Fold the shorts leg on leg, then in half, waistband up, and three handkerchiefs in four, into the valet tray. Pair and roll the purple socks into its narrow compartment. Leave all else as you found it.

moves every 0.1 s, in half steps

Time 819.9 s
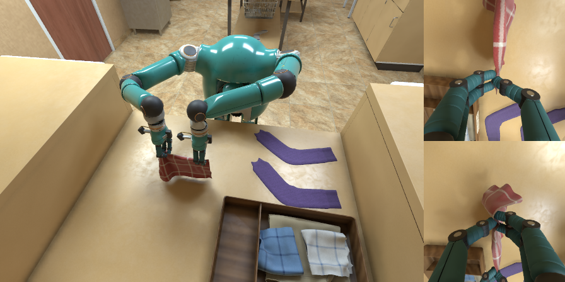C550 R448678382498600490519510598000t500496642i512507644m488507645e409641448 L485678375498599490519510598000t500504642i512494644m488494644e557615406

hold
hold
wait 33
R501500503 L502500501
R507498513 L507498513
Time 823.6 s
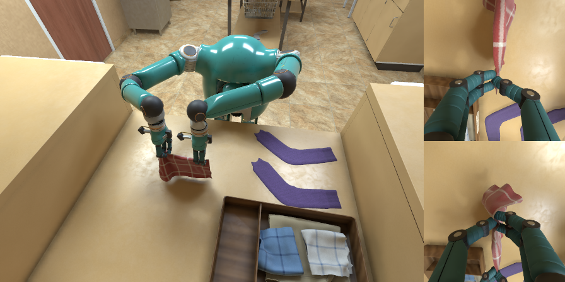C550 R448678382498600490519510598000t500496642i512507644m488507645e409641448 L486678375498599490519510598000t500504642i512494644m488494644e557615406

R514494525497500501500e489488512 L512494524
R518492531e486478518 L516492531497502501500
R517492533e487480516 L518492531
R516496535500500500500 L519496534
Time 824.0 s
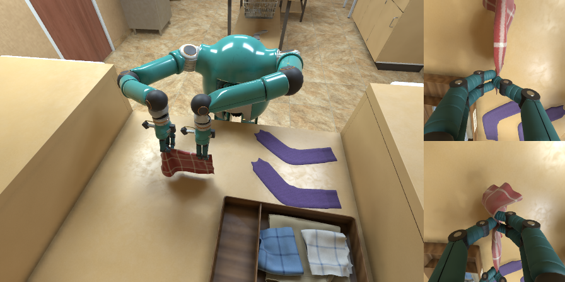C550 R451677388498599489519512598000t500496642i512507644m488507645e407637451 L489677381497599488519512597000t500504642i512494644m488494644e563612406

R516498535 L518498536500500500500
R518496536 L516494535
R518496536497500501500 L518496536497500501500
R517498538 L519498537e521476506
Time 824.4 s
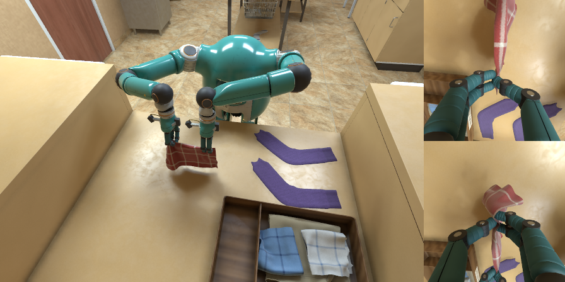C550 R455676396497599488519513597000t500496642i512507644m488507645e405637453 L492676389497599487519513597000t500504642i512494644m488494644e568609406

R519498539 L519498539e521478506
R519500539500500500500 L518498540500500500500
R518502540 L518502540
R519500543497502501500 L519500543497500501500
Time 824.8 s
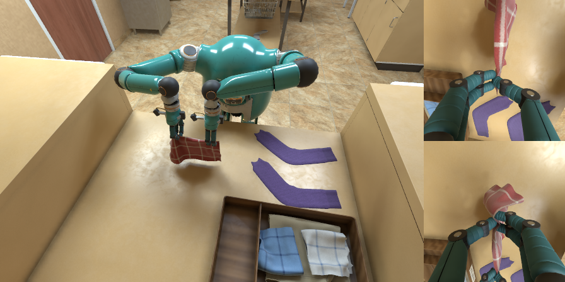C550 R459676404497599487519514597000t500496642i512507644m488507645e403637456 L497676397497599486519514597000t500504642i512494644m488494644e572605407

R519502548 L519502546
R519504550 L520504548
R521506551500500500500 L521506551500500500500
R520508548497498501500 L520508548497500501500
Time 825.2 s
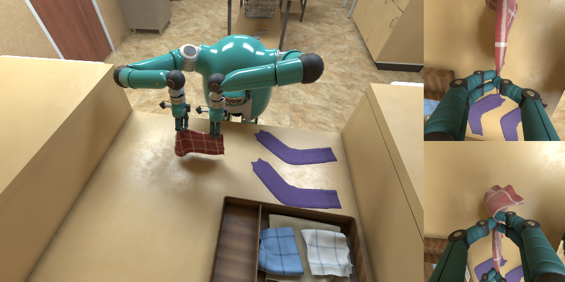C550 R463677415496599485519515597000t500496642i512507644m488507645e401636458 L501677407496599485519516597000t500504642i512494644m488494644e576602408

R519510546 L519510546
R515512541 L515512541e503484508
R512514533498502499500 L511514535498500499500e497490505
R507524526495502502500 L507524526495500502500e492498503
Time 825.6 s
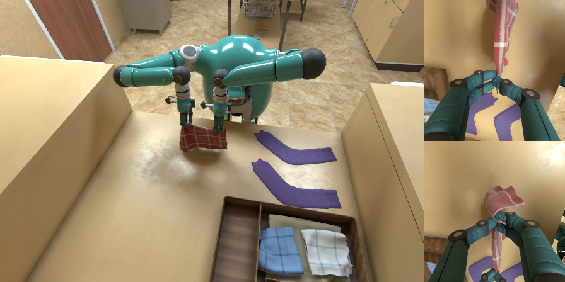C550 R467679423496598483519517597000t500496642i512507644m488507645e400637459 L504679416496598483519518597000t500504642i512494644m488494644e577600409

R504534518492500503500 L504534518492500503500
R504544511490498502500 L502544510490500502500
R499546502488500501500 L499548502488500501500
R497542485487500503500 L496542487487500503500
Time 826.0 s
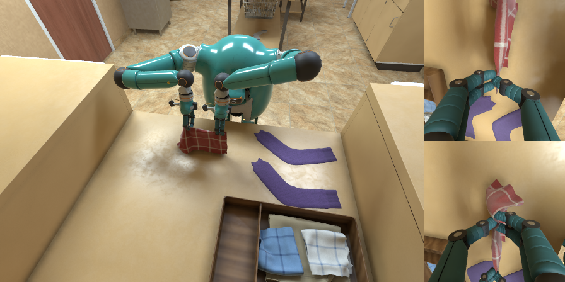C550 R467687426495597477518524595000t500496642i512507644m488507645e399641461 L505687419495597477519524595000t500504642i512494644m488494644e573601409

R494538472487500503500 L494536472487500504500
R493534465487500503500 L494534463487500504500
R492532462487500503500 L492534462487500503500
R492534462487500503500 L491532464487500503500
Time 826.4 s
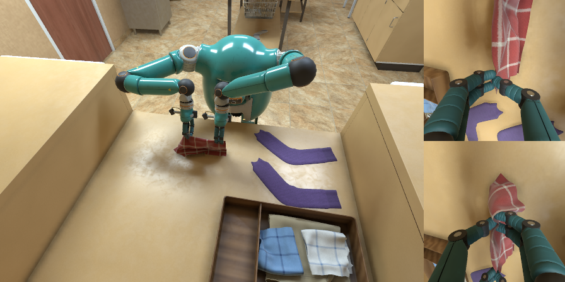C550 R466695420493595468518533593000t500496642i512507644m488507645e399646461 L504695413492594468518533593000t500504642i512494644m488494644e570605407

R493534465487500503500 L493534465487500503500e484514496
R494534468487500503500 L492534467489500504500
R492532467488500501500 L492532467490500502500
R493530465488500501500 L492530467490500502500
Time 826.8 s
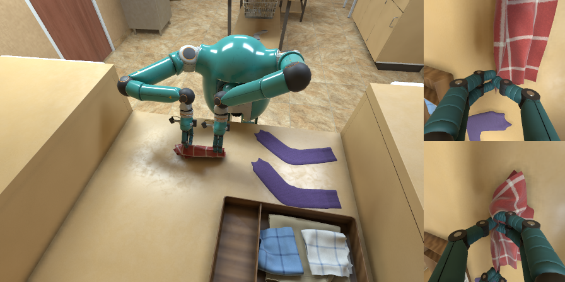C550 R464703411491591459517542589000t500496642i512507644m488507645e399651461 L502703404491591459517542589000t500504642i512494644m488494644e567609406

R492530467489500504500 L493528465487500503500
R493528465489500504500 L493526465487500503500
R493524465490500502500 L493524465489500504500
R493522465490500502500 L493522465492500503500
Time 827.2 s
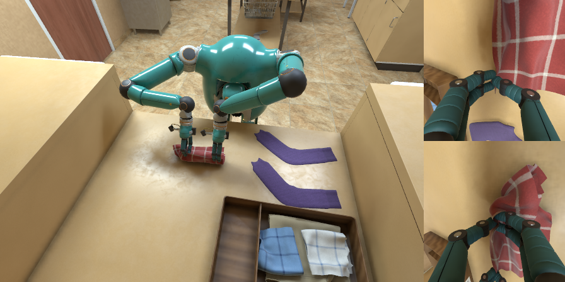C550 R463708404490588453517548586000t500496642i512507644m488507645e400656461 L500708397489587453517548586000t500504642i512495644m488494644e565614405

R491520464490500502500 L494520463493500501500
R492516462493500501500 L492516462493500501500
R492514462493500501500 L492514462493500501500
R492508462 L492510462495500502500
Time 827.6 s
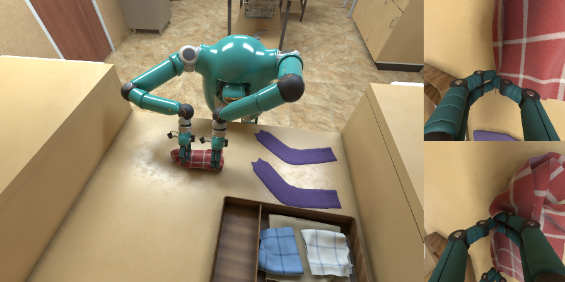C550 R461712395489584448516554583000t500496642i512507644m488507645e401659460 L498712388489584448516554583000t500504642i512495644m488494644e564618404

R493506465 L492506462
R494502463497500501500 L491504464497500501500
R493502465 L493502465497500501500
R493502465497500501500 L493502465497500501500
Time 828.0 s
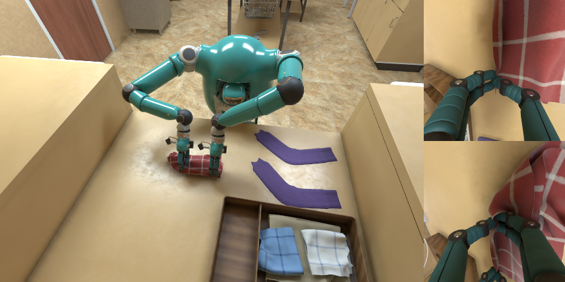C550 R459713388488584446516555582000t500496642i512507644m488507645e403659458 L496713380488583446516555582000t500504642i512495644m488494644e564621403

R492500467 L494500468
R495500479498500499500 L496500482
hold
L500500500
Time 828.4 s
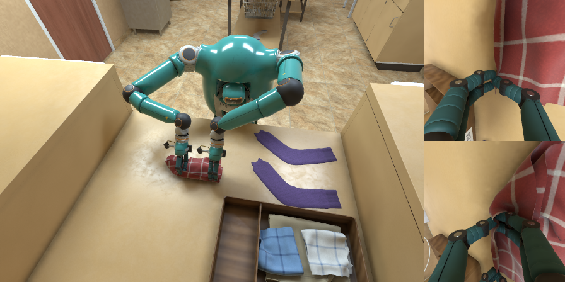C550 R458713383488583446516556582000t500496642i512507644m488507645e403659457 L496713376488583445515556581000t500504642i512495644m488494644e564621403

L500500500
hold
hold
R501490503501500498500 L498488499501500498500
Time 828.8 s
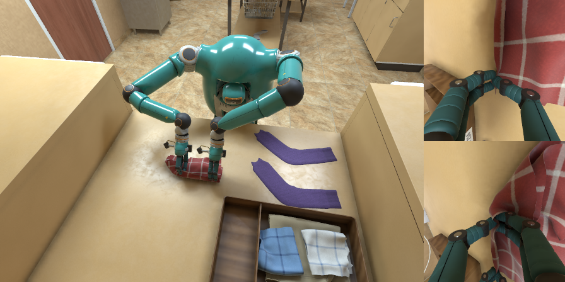C550 R458713383488583446516556582000t500496642i512507644m488507645e403659457 L496713376488583445516556581000t500504642i512495644m488494644e564621403

R500480504504500497500 L497476501502502496500e496476507
R498470504504500496500 L496464500504502496500
R497468505505502494500 L495460502508502493500
R496462503508502493500 L493452501508500493500
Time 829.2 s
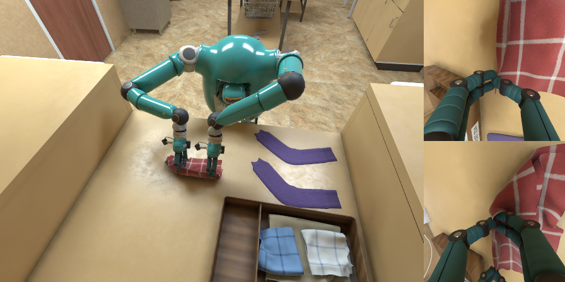C550 R458707384491585448519552583000t500496642i512507644m488507645e402656458 L495705376491585449519552583000t500504642i512495644m488494644e564616404

R494460499509500491500 L494450499506500492500
R491458495507500490500 L491446495507500490500
R489458490505500489500 L489444490508500488500
R488458485505500489500 L484440487505500489500
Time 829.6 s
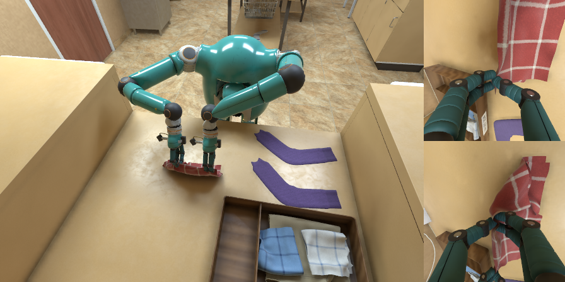C550 R456698383497588453522546586000t500496642i512507644m488507645e401651459 L493694375497588453522546586000t500504642i512495644m488494644e563611406

R485460481508498488500 L484440483505498489500
R484460478508498488500 L483440480505498489500
R485462477505500489500 L482444478506500488500
R486466475503500490500 L480448477504500488500
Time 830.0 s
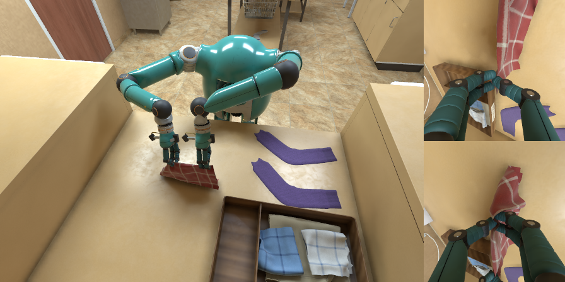C550 R453690378505590457525540588000t500496642i512507644m488507645e401647459 L489681370505590457526540588000t500504642i512495644m488494644e558608409

R486468475501498489500 L480450477501498489500
R486472475499498488500 L481452475499498488500
R486476475499500488500 L481456475499500488500
R487478473500500491500 L481462475500500491500
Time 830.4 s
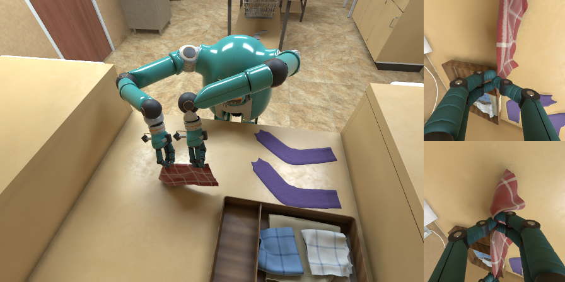C550 R450684373513590458528538588000t500496642i512507644m488507645e401645458 L485671365512590458528538588000t500504642i512495644m488494644e550608412

R489482474500500491500 L483466476499500493500
R491486478499500493500 L486474479499500493500
R491488482500500496500 L488480485499500493500
R496492491499500497500 L493488492
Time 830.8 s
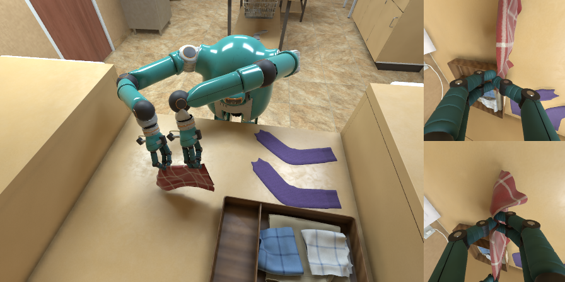C550 R448681368517589458530536588000t500496642i512507644m488507645e402645456 L482666361517589458530536588000t500504642i512495644m488494644e542611416

hold
hold
hold
hold
